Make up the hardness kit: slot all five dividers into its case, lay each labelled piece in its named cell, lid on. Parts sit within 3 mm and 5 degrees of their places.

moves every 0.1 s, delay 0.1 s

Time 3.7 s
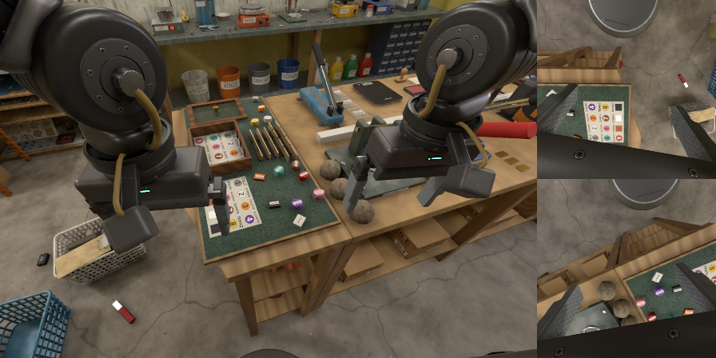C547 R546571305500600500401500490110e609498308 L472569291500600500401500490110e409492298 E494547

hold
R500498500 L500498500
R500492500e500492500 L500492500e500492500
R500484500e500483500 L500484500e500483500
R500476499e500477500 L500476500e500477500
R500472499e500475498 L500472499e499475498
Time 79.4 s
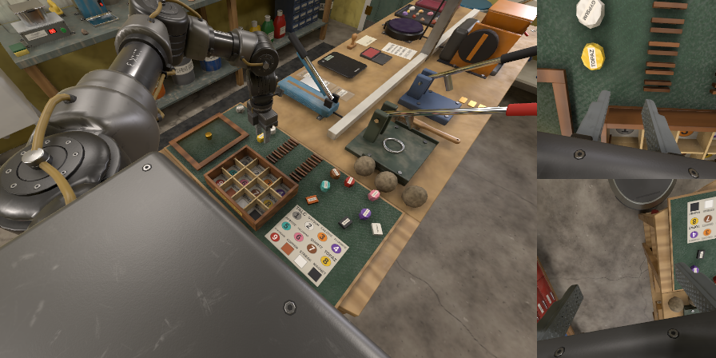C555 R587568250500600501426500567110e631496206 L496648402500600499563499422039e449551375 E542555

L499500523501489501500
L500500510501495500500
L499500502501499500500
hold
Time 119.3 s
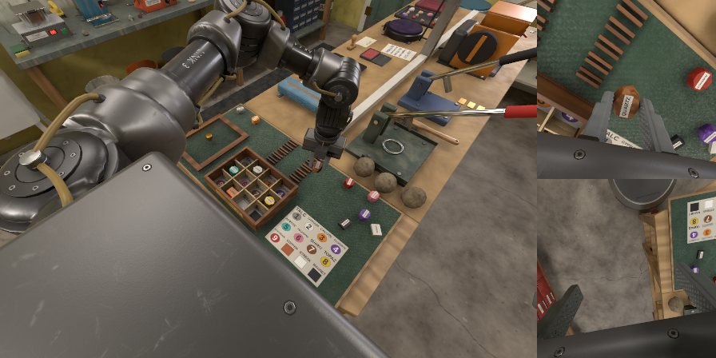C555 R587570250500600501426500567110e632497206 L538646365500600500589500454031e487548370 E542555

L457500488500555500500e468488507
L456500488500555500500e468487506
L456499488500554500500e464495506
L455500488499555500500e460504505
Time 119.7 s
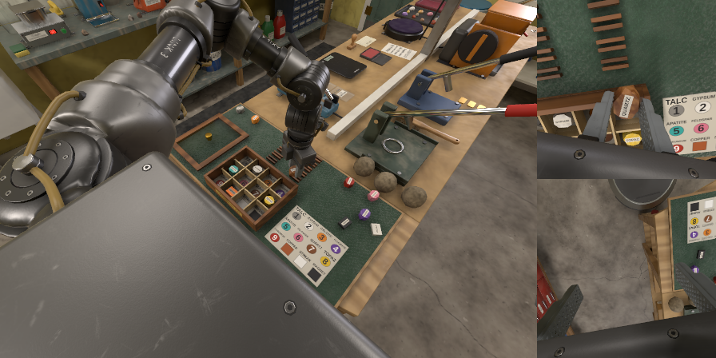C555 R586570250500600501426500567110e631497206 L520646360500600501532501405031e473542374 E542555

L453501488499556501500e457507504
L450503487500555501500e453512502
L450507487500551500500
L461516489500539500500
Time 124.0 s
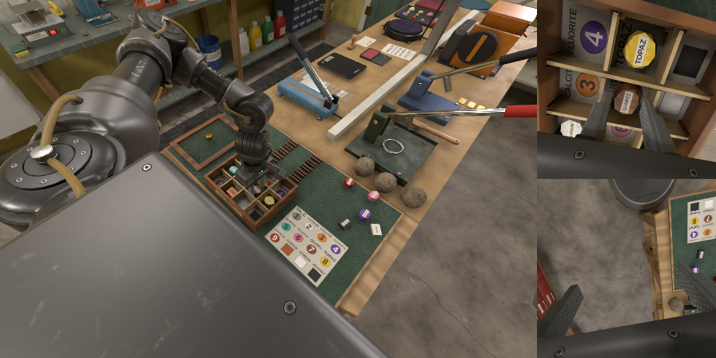C555 R586570250500600501426500567110e631496206 L492660352500600500430501428034e445557374 E542555

hold
L500498500
L501485500500499500500
L506472498500496500500
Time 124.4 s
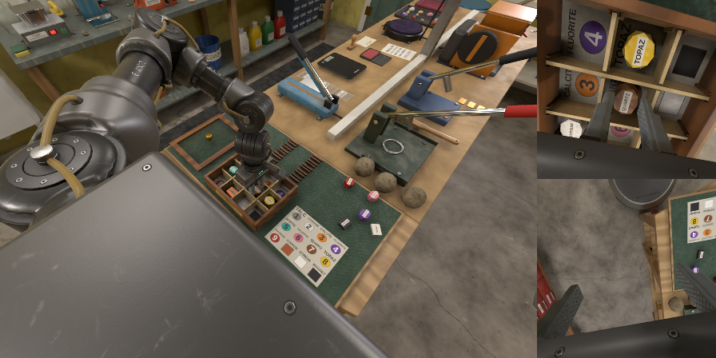C555 R587570250500600501426500567110e632496206 L492659352500600500430500428029e445557374 E542555

L524471491500487500500
L544478483500476501503e553486504
L558489478500468501500e570492501
L564497477500463500500
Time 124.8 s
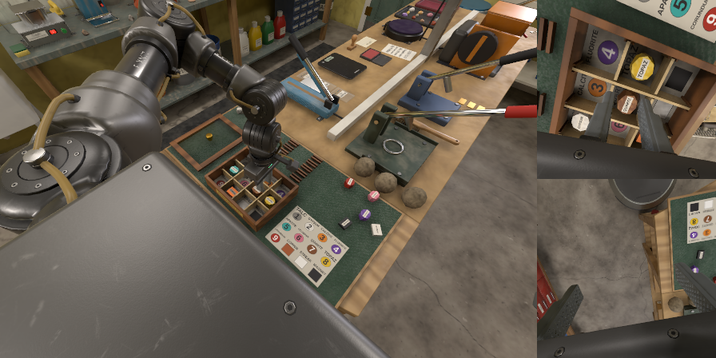C555 R587570250500600500426500567110e632496206 L501649349500600500444500417031e455551375 E542555

L564501475500460500500
L562502475500458500500
L561502476500458500500
L561502476500460499503
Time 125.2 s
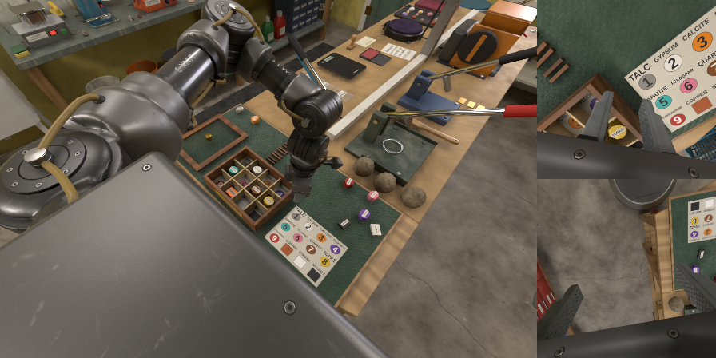C555 R586570250500600500426500567110e631496206 L526649339500600500496500400032e483553371 E542555

L562502476500463499500
L559502477500467500500e552503471
L549501481500475500500e545495472
L536500487500484499500e531493479
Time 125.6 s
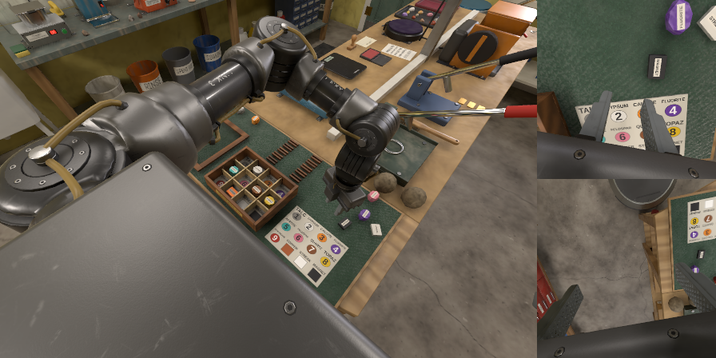C555 R586570250500600500426500567110e631496206 L551650330499600500547500412035e506556361 E542555

L518499494501492499500e517497488
L505500498e507499495
hold
hold
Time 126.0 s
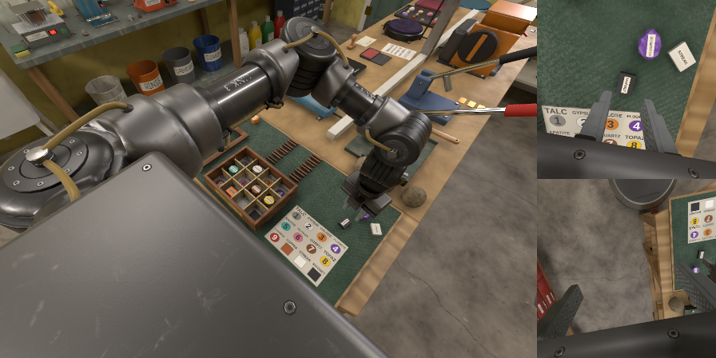C555 R586569250500600501426500567110e631496206 L561649326499600500560501420035e515554355 E542555

hold
L499512499
L498524499
L498534499
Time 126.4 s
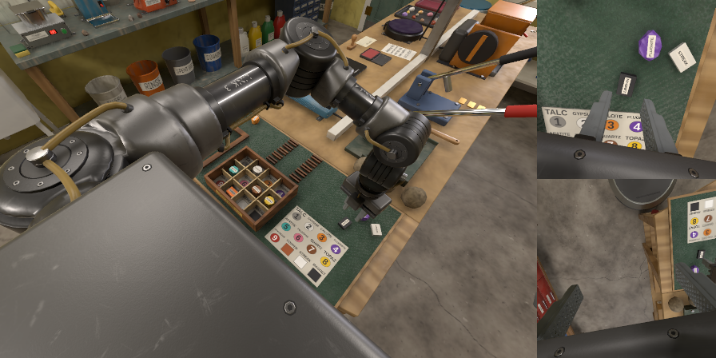C555 R586570250500600501426500567110e631496206 L561651326500600501560501420035e515555355 E542555

L499535500
L499528499
L500519500
L500510500
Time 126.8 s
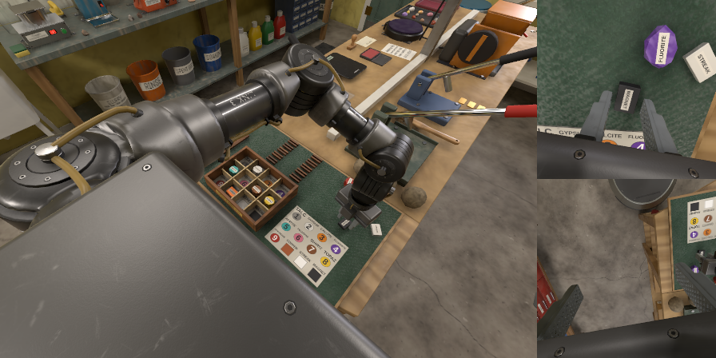C555 R586570250500600500426500567110e631496206 L561664326499600500560501420035e516564352 E542555

hold
hold
hold
L500500500500500500497
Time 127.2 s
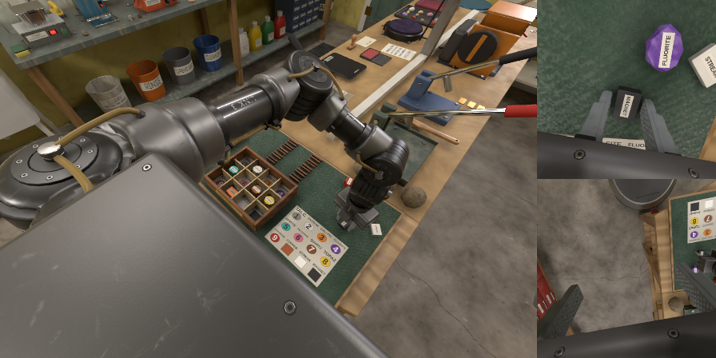C555 R586570250500600501426500567110e631496206 L561667326500600500560501420035e516566352 E542555

L500500500500500500496
hold
L500499500500500500497
hold
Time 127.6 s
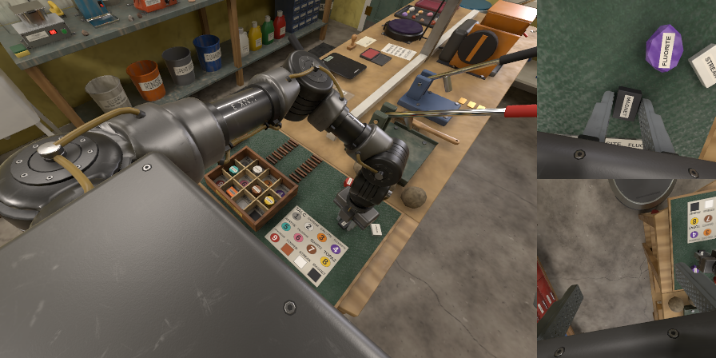C555 R586570250500600501426500567110e631496206 L561667326500600500560501420028e516566352 E542555

L500500500500500500497
hold
L500500500500500500497
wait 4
L500487500500500500496
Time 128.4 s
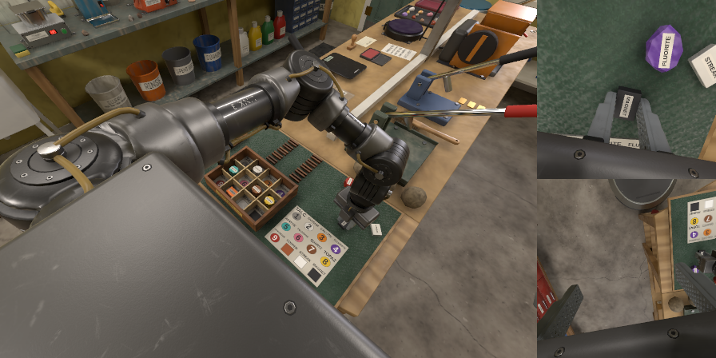C555 R586570250500600501426500567110e631496206 L561667326500600500560501420026e516566352 E542555

L498473500500499500500
L492459501500493500500
L481456501500486500500
L465467503500475500500e474479521
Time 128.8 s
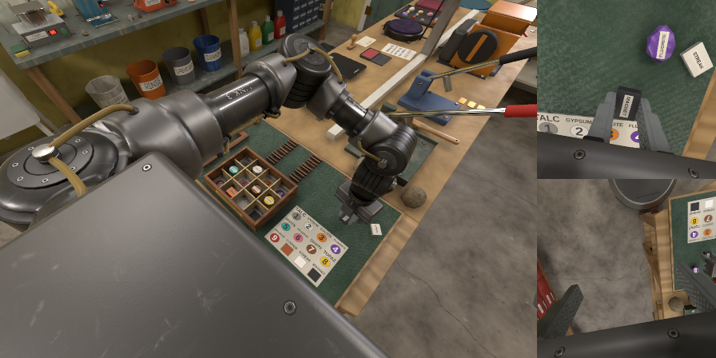C555 R586570250500600501426500567110e631496206 L558655326500600501565500424025e514560355 E542555

L449484505499465500500e467483523
L440496506499458500500e460492524
L439499507499454500500e457499522
L439501506499452501500e453505521
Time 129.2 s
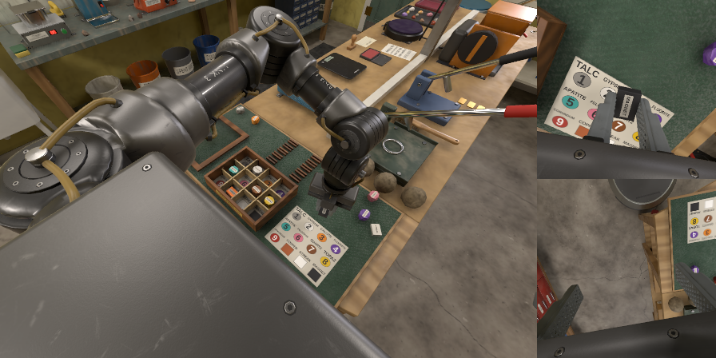C555 R587570250500600501426500567110e632496206 L538648328501600500593499464025e501553364 E542555

L439500506499451501500e452503518
L439500505500452501500
L439501505500453501500
L440501505500458500500
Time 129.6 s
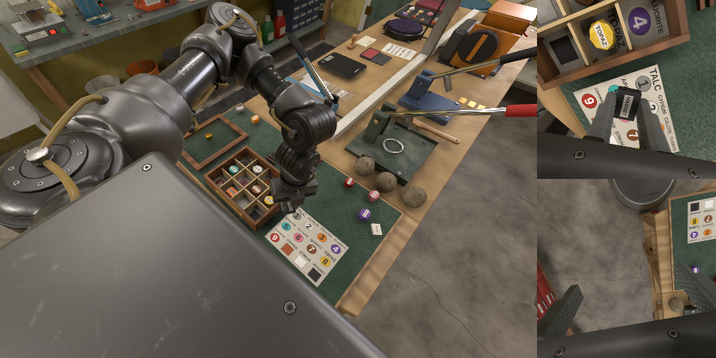C555 R586569250500600500426500567110e631496206 L513648330500600500595500531025e481554372 E542555

L445503505500464500500
L458509504500475501500
L475514502500486501500
L489511501500494501500
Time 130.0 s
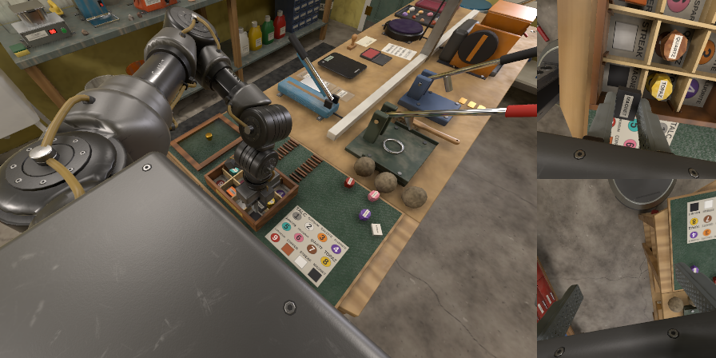C555 R587569250500600501426500567110e632496206 L494651332500600500572500569025e460557375 E542555

hold
hold
hold
hold
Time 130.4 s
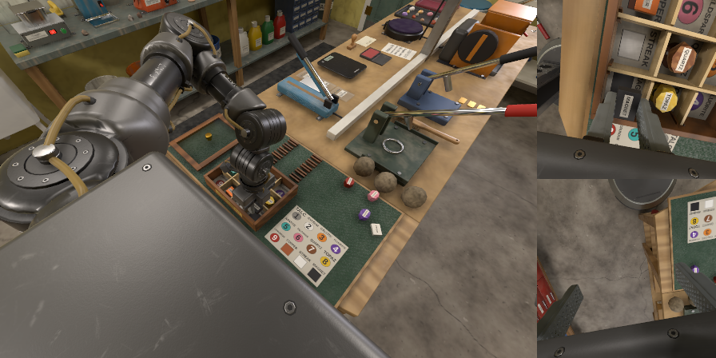C555 R586569250500600501426500567110e631496206 L492653332499600500570500572025e457559375 E542555

L499504500
L499508500
L499512500
L500514500
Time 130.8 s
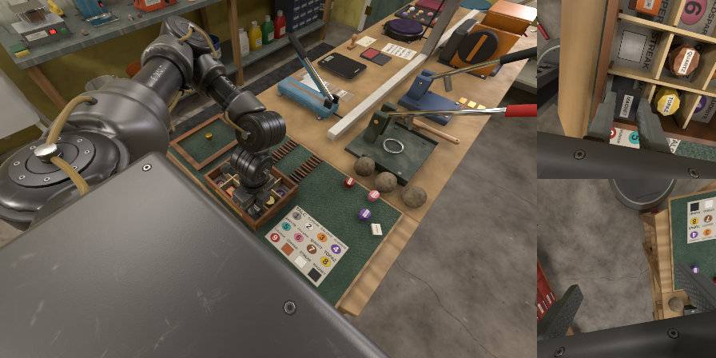C555 R587569250500600501426500567110e631496206 L492655332499600500570500572025e457561375 E542555

L500516500
L500517500
L500515500
L500511500
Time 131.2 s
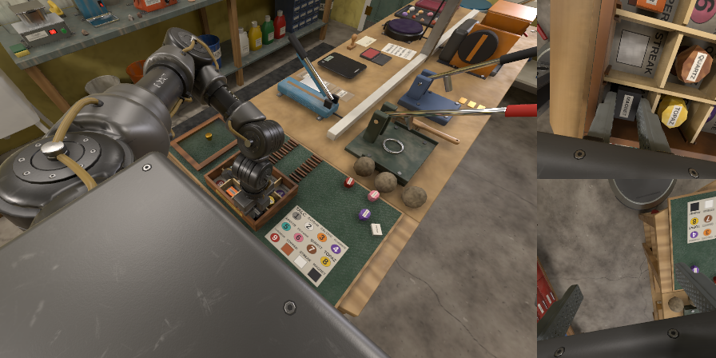C555 R586569250500600501426500567110e631496206 L492662332499600500570500572025e456566374 E542555

L500506500e499502500
L500504499
hold
hold
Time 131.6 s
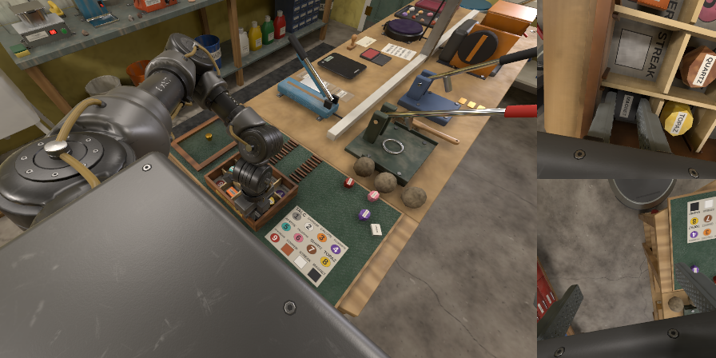C555 R587570250500600501426500567110e631496206 L492665332500600500570500572025e456568373 E542555

hold
L500500500500500500510
L500500500500500500503
hold
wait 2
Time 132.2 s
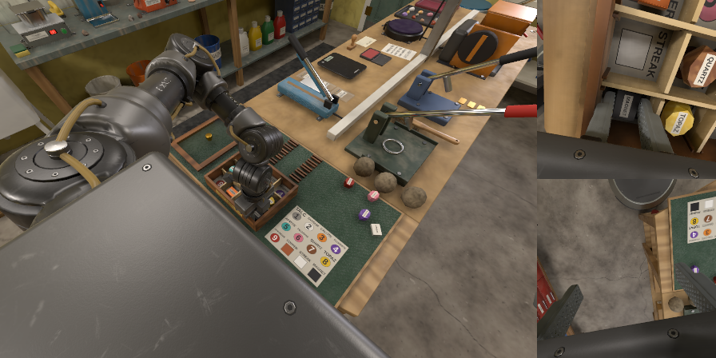C555 R586570250500600501426500567110e631496206 L492665332500600500570500572028e456568373 E542555

hold
L499494500
L499487500
L500476500
L504469501500502500503
L519465507500509500500
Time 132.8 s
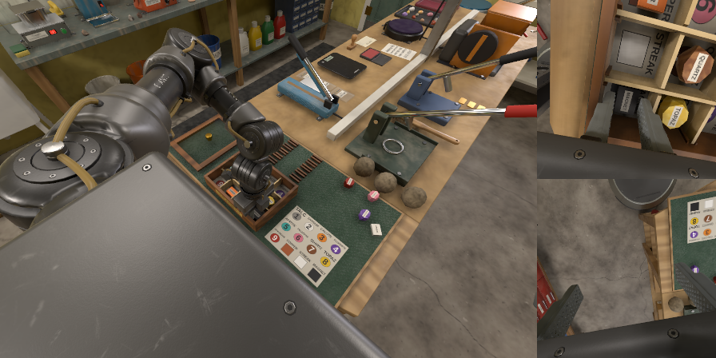C555 R586570250500600500426500567110e631496206 L492660332500600500570500572028e456565374 E542555

L536469513500517500504e525469503
L551481519500524500500e533478500
L560494523500528500500e538488497
L563501524500531501500e543495494
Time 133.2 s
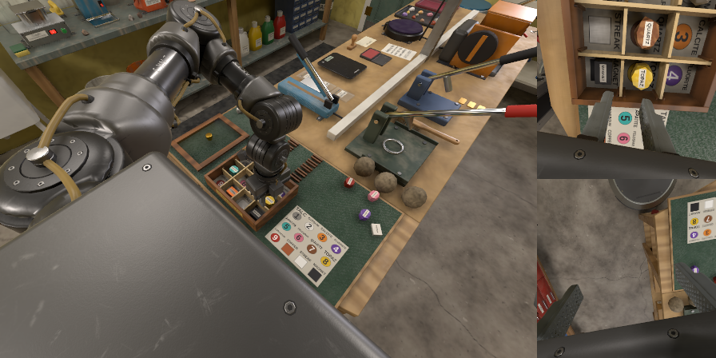C555 R587569250500600501426500567110e632496206 L504648337500600500583500556032e465554375 E542555

Re500500500 L564502524500533500505e544496492
Re500500500 L563501523500535499500e544496489
L562501524500535499500e545496487
L562502524501534499500e548496484
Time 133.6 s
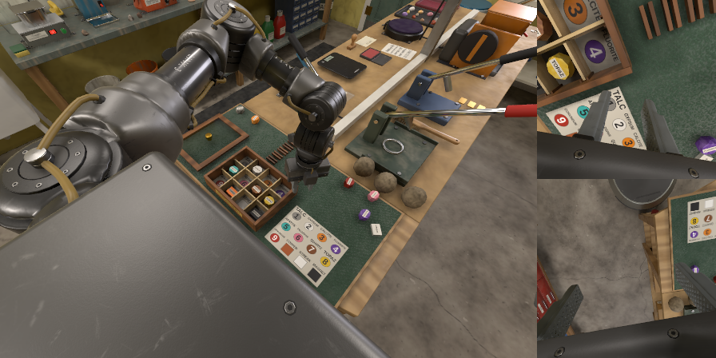C555 R586570250500600500426500567110e631496206 L530648346499600499599501513037e482552372 E542555

L563502524501533499504
L561502523501530500500
L559502523500526500500
L549502519500520499500
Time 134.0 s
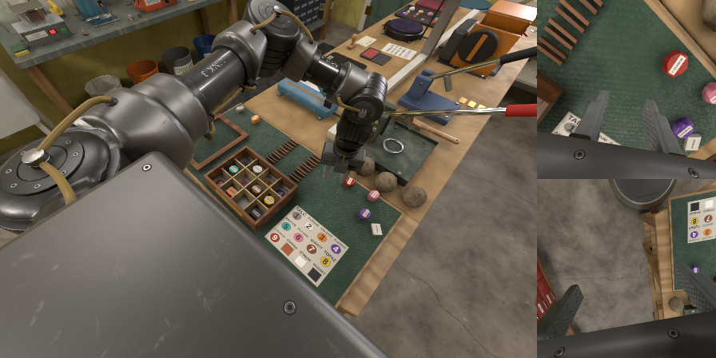C555 R586569250500600500426500567110e631496206 L555649356499600500594501467041e502550363 E542555

L536501514501514499500
L518500508
L505500503
hold
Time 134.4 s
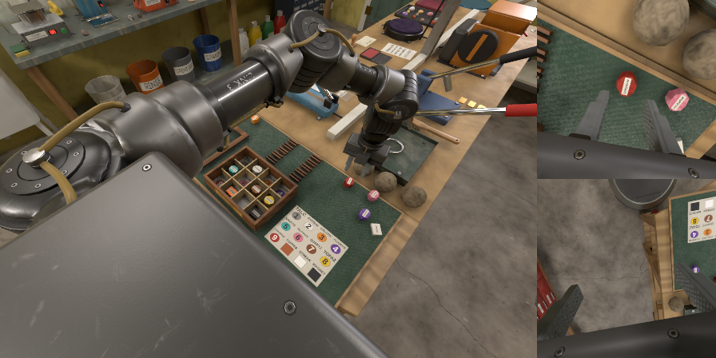C555 R586569250500600501426500567110e631496206 L570649362499600500585500448041e516552354 E542555

hold
hold
hold
L500511500500501500500
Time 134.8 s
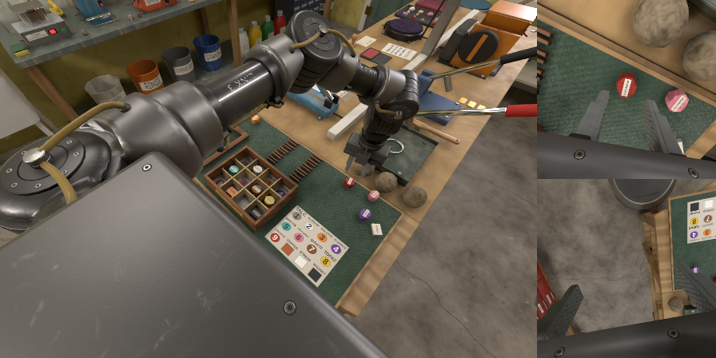C555 R587569250500600500426500567110e631496206 L571649362500600500585500448041e517552354 E542555

L499521499
L498529499
L499527500
L500524499
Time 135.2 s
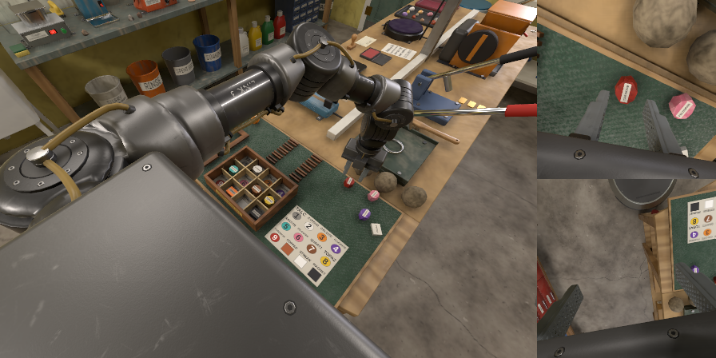C555 R586569250500600501426500567110e631496206 L570656362500600500585500447041e517557353 E542555

L501517499
L500509500
hold
hold
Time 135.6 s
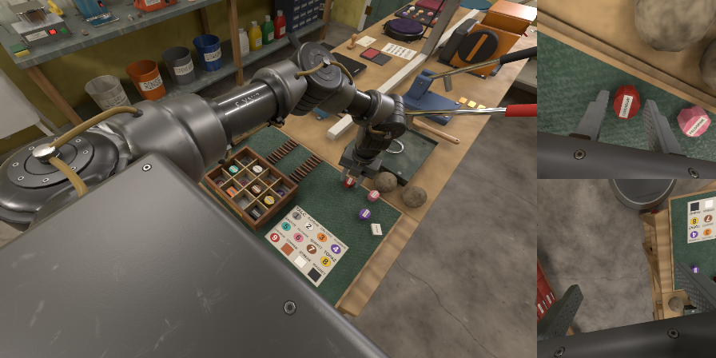C555 R586569250500600501426500567110e631496206 L570664362500600500585500447041e519562351 E542555

hold
hold
L500499500500500500497
L500499499500500500496
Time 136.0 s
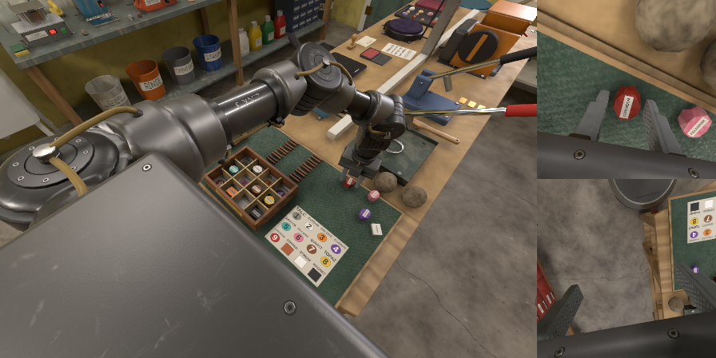C555 R586569250500600501426500567110e631496206 L570664362500600500585500447041e519562351 E542555

hold
L500500500500500500497
hold
L500500500500500500497
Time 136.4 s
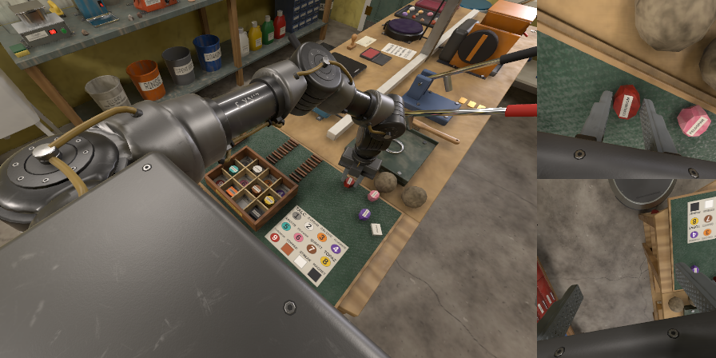C555 R586569250500600501426500567110e631496206 L570663362500600500585500447034e519562351 E542555

hold
L500500500500500500497
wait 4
L499487500500500500496
L498472500500501500500
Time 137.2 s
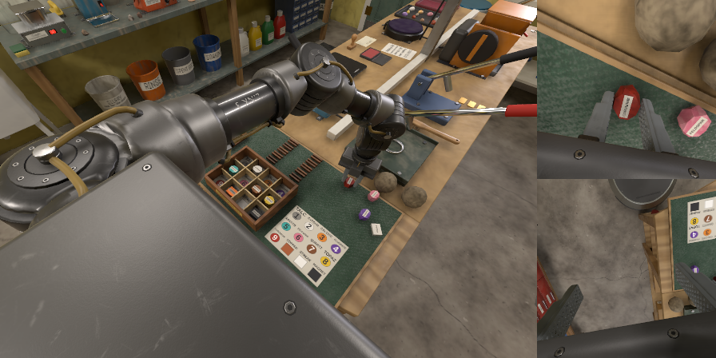C555 R586569250500600501426500567110e631496206 L570663362500600500585500447031e519562351 E542555

L490458500500504500500e486464516
L479455499500509500500
L460466501500516500500
L445486501499522500500
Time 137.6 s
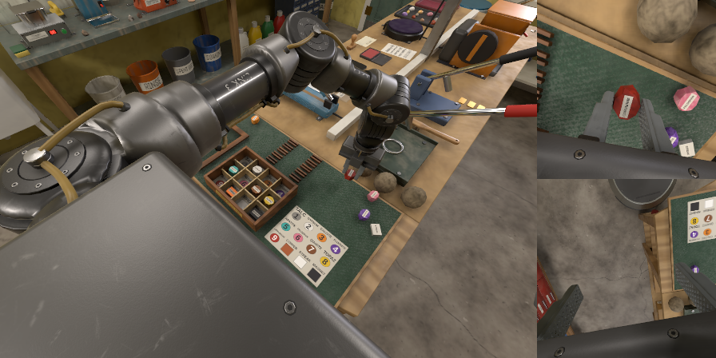C555 R586570250500600501426500567110e631496206 L566650362500600501582500442031e512550357 E542555

L436497501499526501500
L435500501499528501500
L436500500499531500500
L437500499500532500500
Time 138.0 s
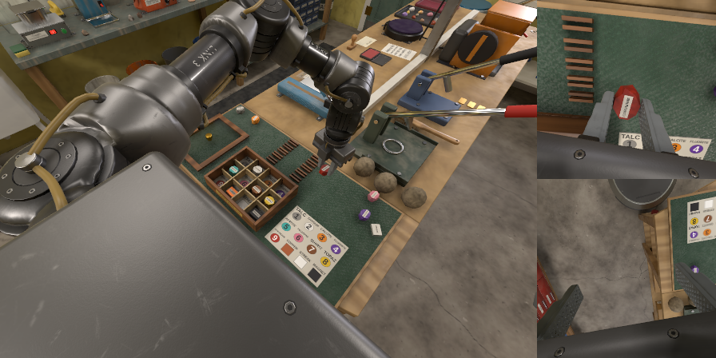C555 R587570250500600500426500567110e632496206 L543646362500600500557500418031e492543368 E542555

L438500499500532500500e443502514
L436500500500533501500e437509512
L435500501500534501500e434508508
L437500501500533501500e435508503
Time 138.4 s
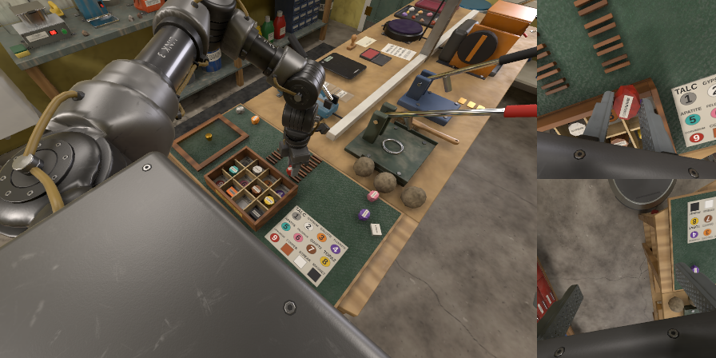C555 R586570250500600501426499567110e631496206 L517646362500600501514500401031e467543375 E542555

L438500501499532500500e435508497
L437500500499532501500
L437500499500530500500e430510487
L438500500500528500500e431510482
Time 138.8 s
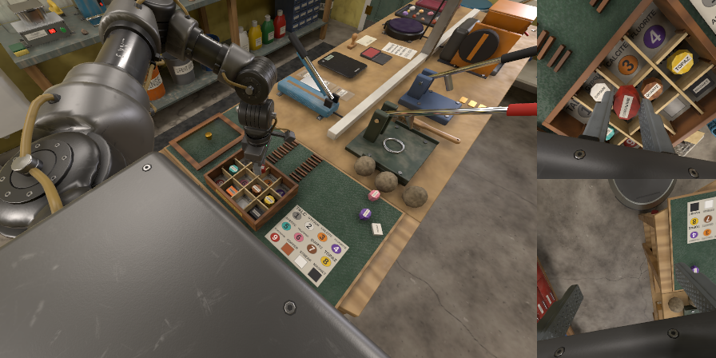C555 R586568250500600500426500567110e631496205 L491644362500600500469500405031e440544374 E542555

L439504501500526500500
L444509501500522501500
L460516500500516501500
L480521500500510500500
